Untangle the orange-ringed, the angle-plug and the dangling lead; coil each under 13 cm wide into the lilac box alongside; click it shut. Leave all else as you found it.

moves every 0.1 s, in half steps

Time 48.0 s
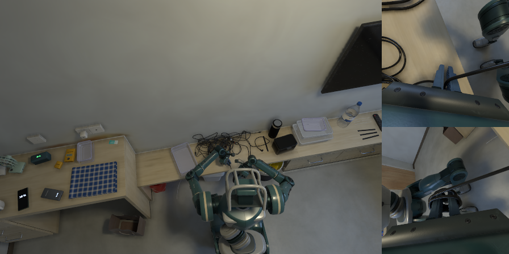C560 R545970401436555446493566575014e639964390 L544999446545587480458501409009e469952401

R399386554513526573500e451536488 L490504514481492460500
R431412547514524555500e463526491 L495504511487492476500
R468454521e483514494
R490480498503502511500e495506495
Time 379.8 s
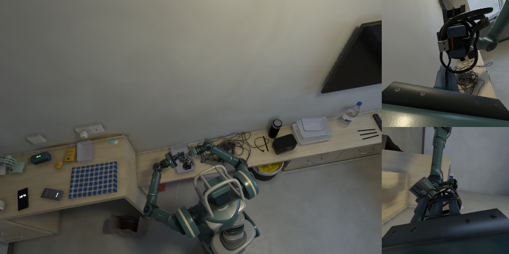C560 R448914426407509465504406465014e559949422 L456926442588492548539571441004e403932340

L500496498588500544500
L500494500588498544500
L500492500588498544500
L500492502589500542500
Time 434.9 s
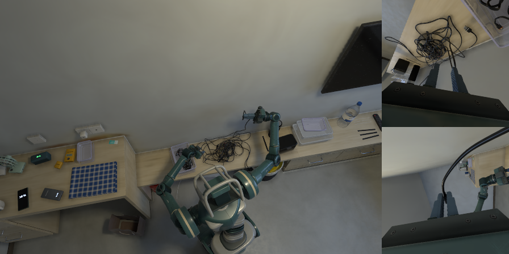C560 R560859474402479493479598498009e611919421 L488952457546577544431500572029e423923371

R497422489e496460524
R498424489e494460523
R498424489e497456520
R498424489500502500500e495454521
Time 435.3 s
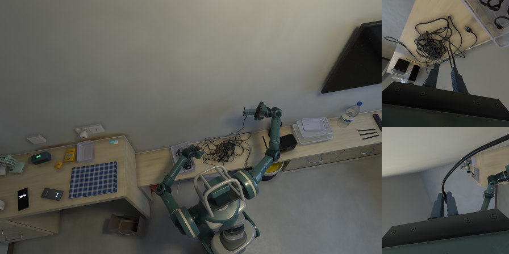C560 R559843472402480493480598498009e610910426 L488952457546577544431500572029e423923371

R498424489e490454522
R498424491
R498424489
R498424489
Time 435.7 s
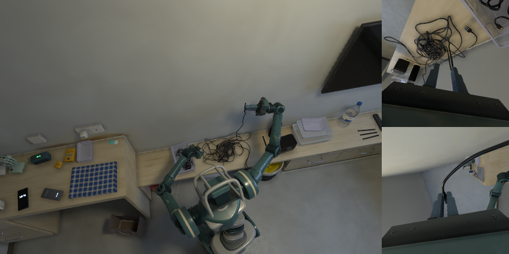C560 R559827470402480494480598498009e609900430 L488952457546577544431500572029e423923371

R498424489
R497422489
R498422489
R498428489
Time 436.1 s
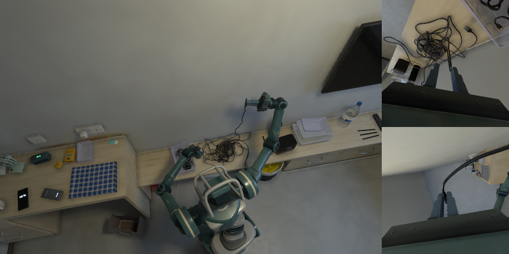C560 R559811468402480494480598498009e603888435 L488952457546577544431500572029e423923371

R500454492
hold
hold
R500500500
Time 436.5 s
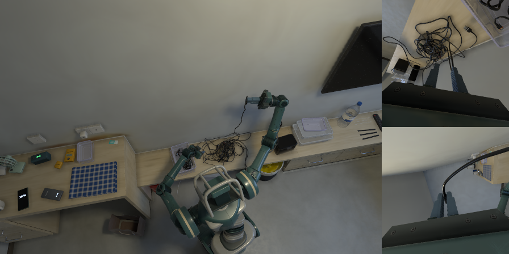C560 R559806467402480494480598498009e600883436 L489952457546577544431500572029e423923371

hold
hold
R500498498
hold
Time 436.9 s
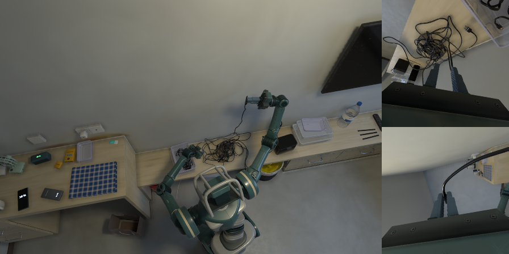C560 R558805466402480494480598498009e600883436 L488952457546577544431500572029e423923371

hold
hold
hold
hold
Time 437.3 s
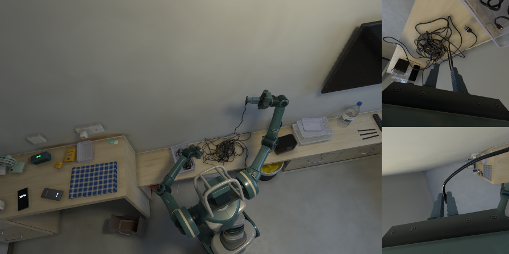C560 R558805466402480494480598498009e600883436 L488952457546577544431500572029e423923371

R499476498501502504500
R495452497501504506500
R491440496500504508500
R491440496500504508500
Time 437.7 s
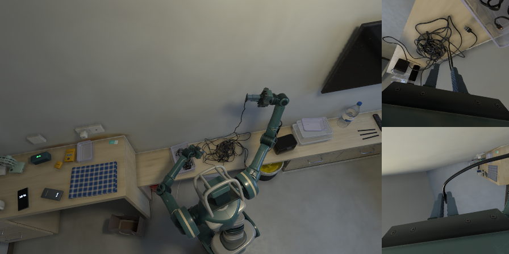C560 R557796466403475496475597499009e597878437 L488952457546577544431500572029e423923371

R493440496500504508500
R493440494500504508500
R493442496500504510500
R493442496500506510500
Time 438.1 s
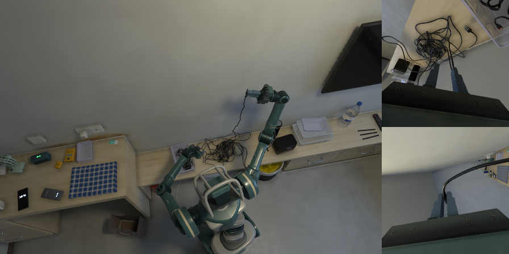C560 R556784465405470499470595499009e593870438 L488952457546577544431500572029e423923371

R495442497500506508500
R493442494500504508500
R493442496500504508500
R493444496500504508500
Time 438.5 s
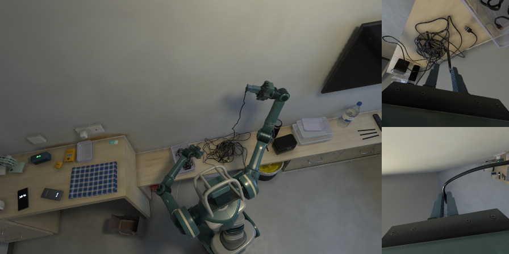C560 R555772464407464501464593500009e589861436 L488952457546577544431500572029e423923371

R497464497
hold
hold
hold
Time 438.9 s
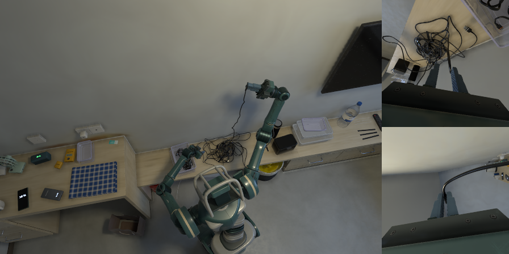C560 R554769464407463502463593500009e587857435 L488952457546577544431500572029e423923371

hold
hold
R500498500
R500496500e507500498 L500502500
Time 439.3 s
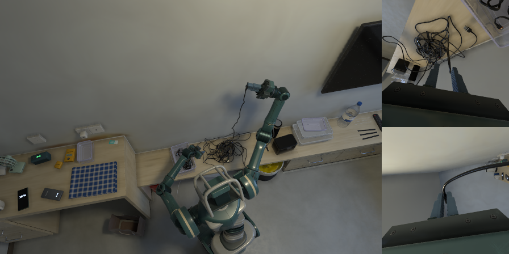C560 R554769464407463502463593500009e587857435 L488952457546577544431500572029e423923371

R499490498e509494498
R500484498e504488501 Le503494497
R500480500e500482502 Le503492495
R500476500e500478502 Le503488495
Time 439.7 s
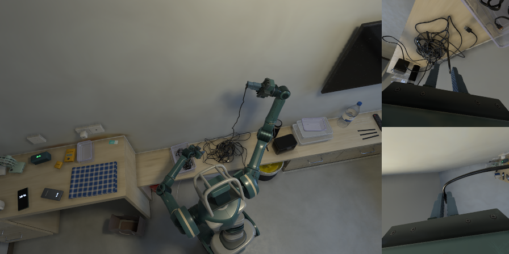C560 R554765464407463502463593500009e588854435 L488953457546577544431500572029e423922370

R500470500e500472500 Le503484495
R500466500e500468500 Le505482495
R500462500e500464500 Le506480493
R500460500e500462500 Le506478493
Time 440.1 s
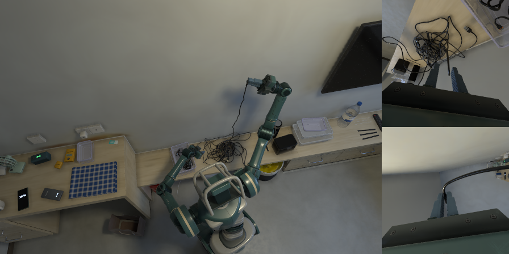C560 R554758464407463502463593500009e588847435 L488953457546577544431500572029e424918369

R500458500e500460500 Le508476494
R500454500e500458500 Le508474494
R500452498e500456500 Le510472494
R500454498e500456500 Le510472494
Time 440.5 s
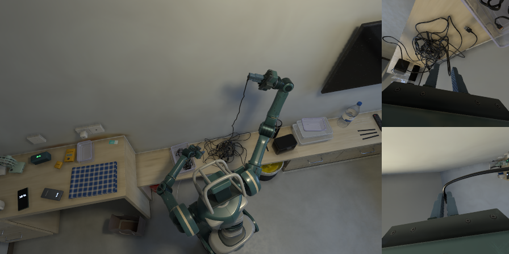C560 R554749464407463502463593500009e588838435 L488953457546577544431500572029e426912367

R500454500e500456500 Le510472494
R500456500e500458502 Le512472495
R500456500501500502500e500460502 Le512472495
R500458500e500462500 Le511474497
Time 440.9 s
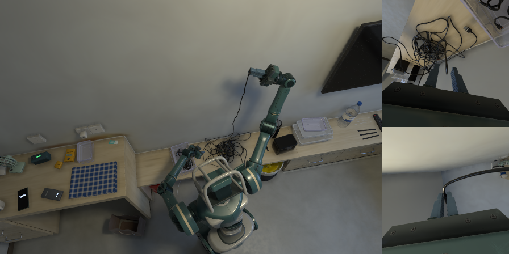C560 R554739464407463502463593501009e588829435 L488953457546577544431500572029e428906366

R500460500e500460500 Le511474497
R500464498e500464500 Le513476497
R500468500e500468500 L500498500e511478497
R500474500e500472500 Le509482498
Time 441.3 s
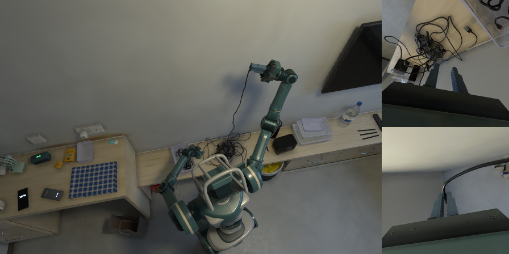C560 R554732464407462502462593501009e588822435 L488953457546577544431500572029e431901366

R500478500e500476500 L500498500e509484498
R500482500e500482500 Le506486499
R500488500e500486502
R500494500e500492500
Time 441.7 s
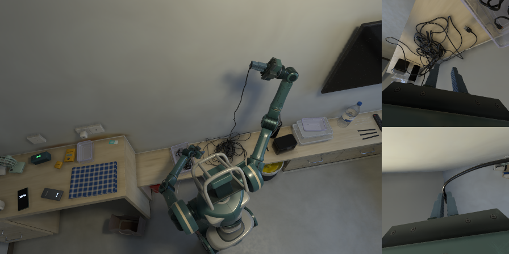C560 R554729464407462502462593501009e588818435 L488953457546577544431500572029e432899365

hold
hold
hold
hold
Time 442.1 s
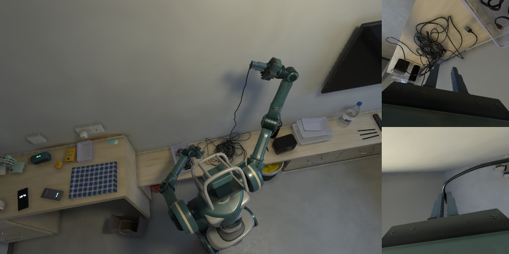C560 R554729464407462502462593501009e588818435 L488953457546577544431500572029e432899365

hold
hold
R500498500 L500498500
R500492500e500490500 L500492500e502492500
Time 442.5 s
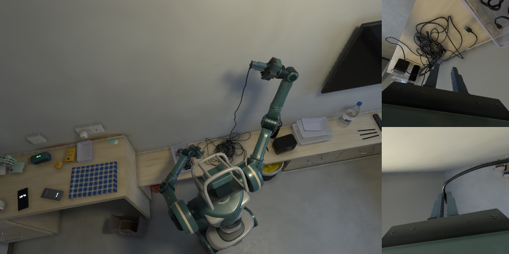C560 R554729464407462502462593501009e588818435 L488952457546577544431500572029e432898365

R500480500e500478500 L500480500e502480500
R499466498e500466500 L500466500e502466500
R500456498e499454498 L500456500e500458500
R500446500e493440494 L500446500e496454501
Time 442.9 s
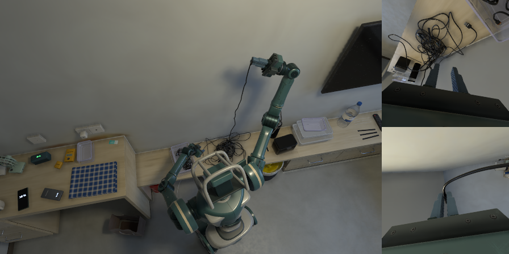C560 R554723464407462502462593501009e588811435 L488946457546577544431500572029e432892365

R500448500e495444495 L500450500e498456501
R498454500e499452498 L500456500e500458500
R500460500e502462500 L500462500e502460500
R502460500e500460500 L500460500e500458500
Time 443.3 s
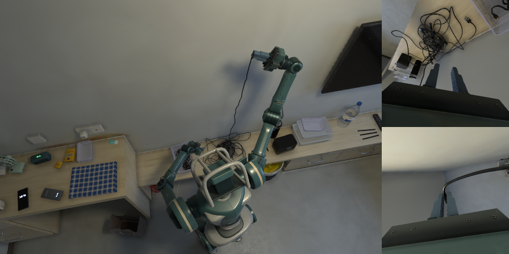C560 R554712464407463502463593501009e587801434 L488935457546577544431500572029e431884365

R500460498e500460500 L500462500e500460500
R499462498e500462500 L500462500e500462500
R498462500e500462500 L500464500e502464500
R500460500e500460500 L500460500e500462500
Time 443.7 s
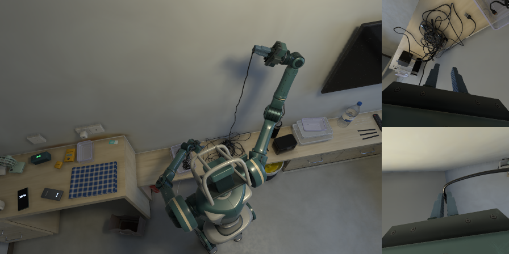C560 R554705464407463502463593501009e587793434 L488928457546577544431500572029e431876365

R500458498e498458500 L500460500e500460500
R500460498e498458500 L500460500e500460500
R500462500e500462500 L500462500e500462500
R500464500e500462500 L500464500e500462498
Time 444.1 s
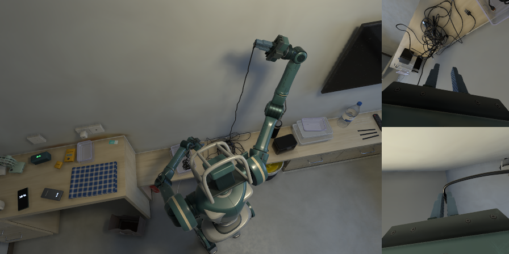C560 R554696464407463502463593501009e587785434 L488919457546577544431500572029e431867366

R500462500e500462500 L500464500e502462499
R500464498e501464502 L500466500e502462499
R500470500e505474505 L500472498e504464499
R500482500e504486507 L500484498e504474499
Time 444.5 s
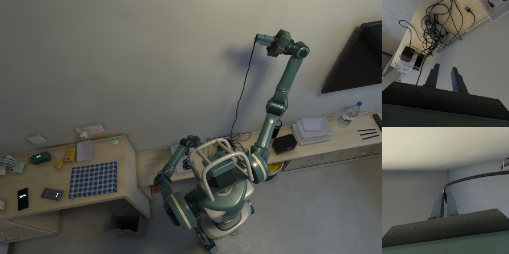C560 R554689464407462502462593501009e588778434 L488913457546577544431500572029e432860365

hold
hold
L500498500
hold
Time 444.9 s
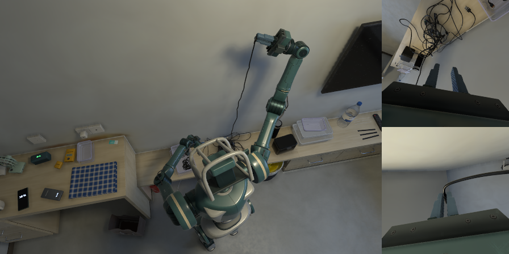C560 R554689464407462502462593501009e588778435 L489913457546577544431500572029e432858365

hold
hold
hold
hold
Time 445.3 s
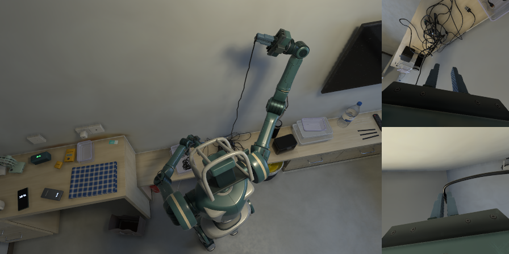C560 R554689464407462502462593501009e588778435 L488912457546577544431500572029e432858365

hold
hold
R502512499531512508500 L497464485499490469510
R505526497562524517500 L492428471496482439500
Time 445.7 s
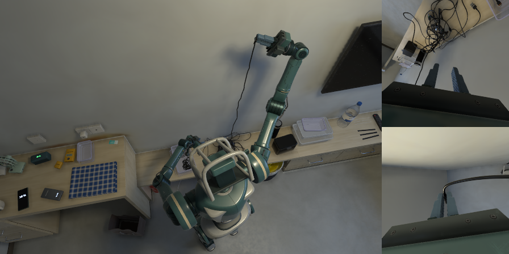C560 R555691464409459502460590516009e588780436 L488908455554570546428510569037e430859363

R507534498575532520500 L484412465495478429500
R507536496574534518500 L486406466497476427500
R507536496573536512500 L484406465497476427500
R507538496573536503500 L482404465497476425500
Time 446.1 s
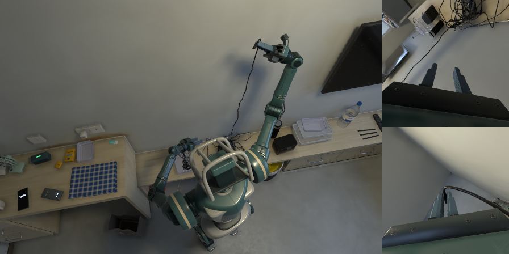C560 R556698463414449500462563568009e590796441 L485889448574538556433548556039e422867348

R505538497572538499500 L480404464497476425500
R503540497572538499500 L479406466497476425500
R503540497572538499500e501534504 L475406467497478425500
R504538499568534498500e500532502 L475410469498478430500
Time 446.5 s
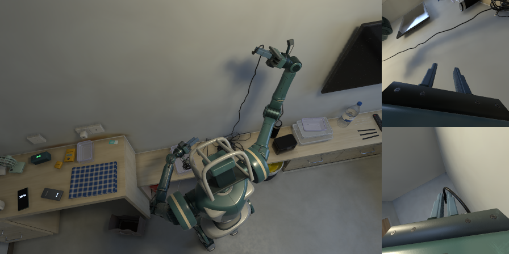C560 R557707463413450498486520597009e590804442 L481870441574500568458578546039e425876332

R504522499544522498500e502516500 L482442479498486456500e544534455
R500508500 L494476490500494482500e544526480
R498502500508504500500 L497490497500498490520e541520491
R500516498529514501500 L484462488499490469500e543522475
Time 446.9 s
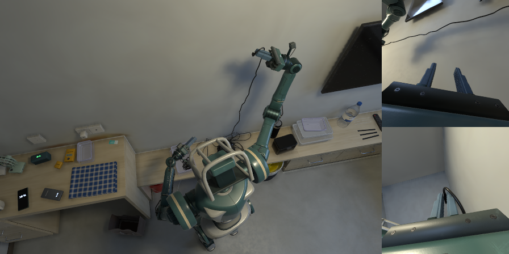C560 R557709463413451497494504600009e590806442 L479864439569488572470585543048e433881326

R503530497556528499500 L469428476499482444500e550526456
R505540497571534495500 L458406469498478432500e555524450
R505542497575534489500 L454404470497478427500
R503542497575530487500 L451404472497478427500
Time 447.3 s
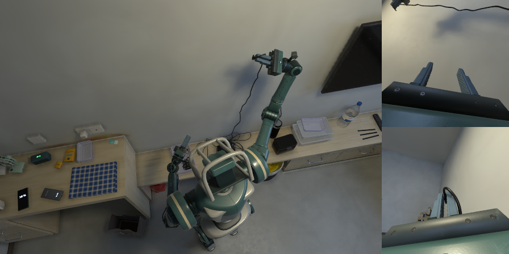C560 R558718462410457495516455588009e589811443 L470845433544462581507592539059e443886317

R503542497577528488500 L448408469497476427500
R503544497579528488500 L446408468497476427500
R503544497579526488500 L446408468499476428500
R503544497581522489500 L446410468499476428500
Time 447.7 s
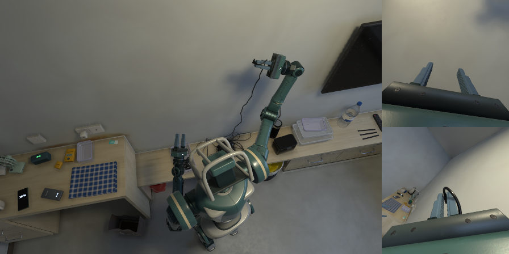C560 R559727461405469492524415546009e588812443 L459826427506450587546578542059e449887312

R504544499580520491500 L444412468497476427500
R504542499581520495500 L444416468497476427500
R505540497581518499500 L450426469498478434500
R505540497582516503500 L470456480498486458500
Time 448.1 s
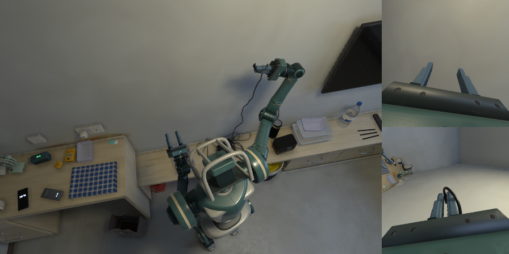C560 R560736461403477490524404489009e586814444 L449809420470458585571550550059e454887321

R505538497577514506500 L487484493498494483500
R500524498549508503500
R500508498520504501500
R500500498
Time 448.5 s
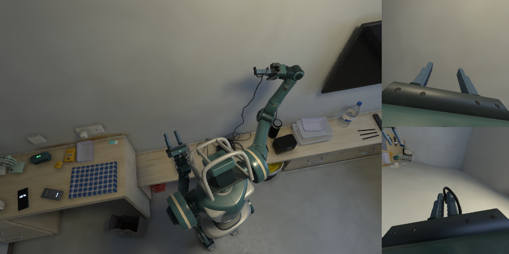C560 R560740461403478489525412460009e584817444 L448809420467460585572548550059e456887324

R500500498500500500500
R500500500
hold
Le487498501
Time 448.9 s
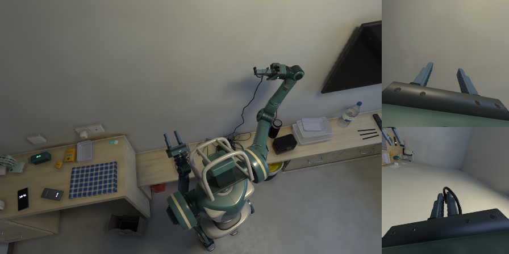C560 R560740461403478488525412460009e584818444 L448809420467460585572548550059e456887324

Le472496504
hold
hold
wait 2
R498500500
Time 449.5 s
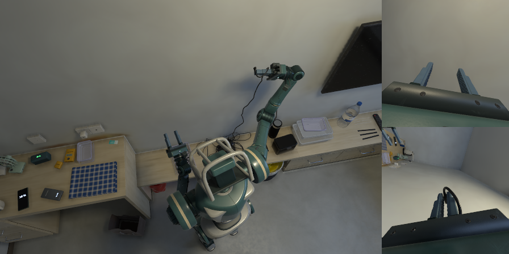C560 R560740461403478488525412460009e584817444 L448809420467460585572548550059e453887324

B500499500
R496500499
R496500501 B499498500
R492500500 B499497499
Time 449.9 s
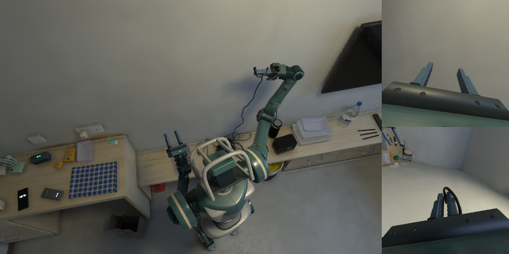C560 R560740461403478489525412460009e584818444 L448809420467460585572548550059e453887324

R492498498 B499497499
R492500498 B499496499
R488500499 B498496500
R488500497 B498495499
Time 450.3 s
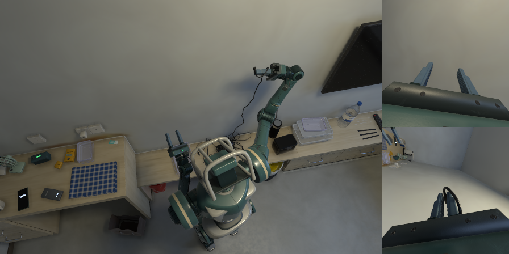C560 R560740461403478489525412460009e585818445 L450809421467460585572548550059e455887325

R488500497 B498495499
R486500499 B498494499
R484500500500498500500 B498493499
R482500498 B497492499
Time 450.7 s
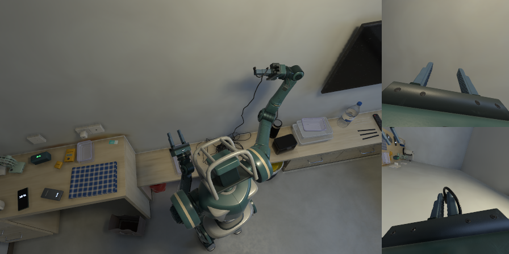C560 R560740461403478489525412460009e586819446 L453809421467460586572548550059e457887325

R483500496 B497492498
R481500495 B497492498
R478500497 B497491498
R478500497 B497491499
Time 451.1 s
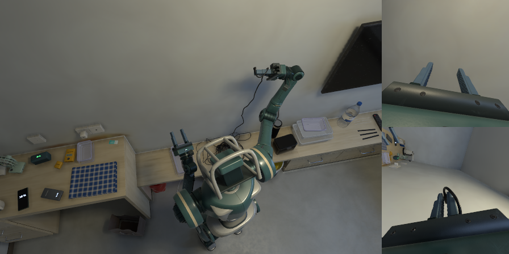C560 R560740461403478489525412460009e588820446 L457809422468460586572548550059e461887326

R478500497500498500500 B497490499
R474498496 B497490498
R472500495 B496489498
R474500496 B496489498
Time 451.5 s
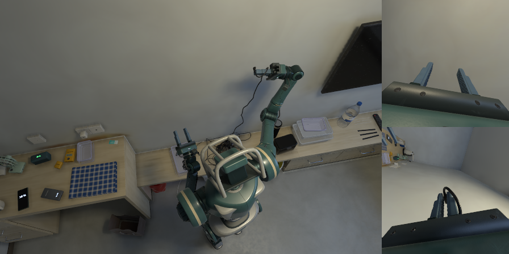C560 R560740461403478488525412460009e590821448 L461809423468460586572548549059e465887328

R472500495 B496488498
R472500495 B496488498
R470500497500498500500 B495487498
R468500494 B495487497
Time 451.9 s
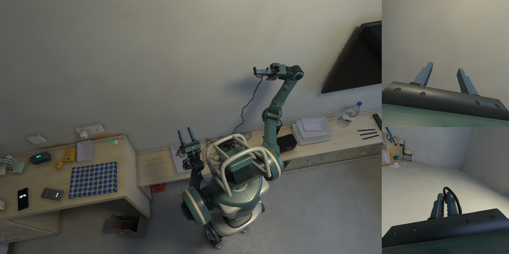C560 R560740461403478489525412460009e593823449 L468809425469460586573548549059e471887329

R468500494 B495486497
R468500496 B496486497
R466500496500498500500 B495486498
R466500494e492506500 B495486498
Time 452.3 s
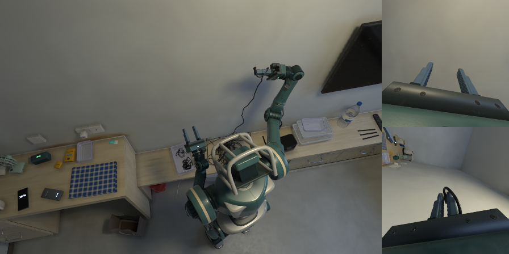C560 R560740461403478489525412461009e596824450 L474809427470460586573548548059e477887331

R465500493e492506500 Le493500502 B495485498
R465500493 B495485497
R464500497 B495484497
R463500493500498500500 B494484497
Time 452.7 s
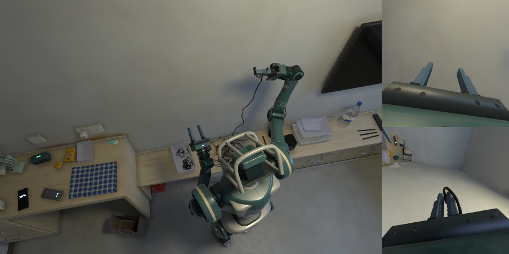C560 R560740461403478489525412461009e601825451 L481809428470460587573548548059e482887333

R463500493 B494484497
R462500495 B494484497
R460500494 B495484497
R460500494500498500500 B495483497
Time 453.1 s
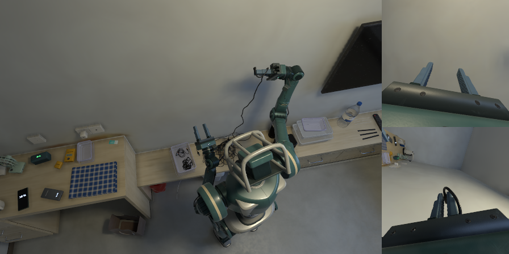C560 R560740461403478489525412460009e605826452 L489809430471460587574548547059e489887334

R460500494 B494483497
R461500493 B494483497
R461500493 B494483497
R459500492500498500500 B494483497
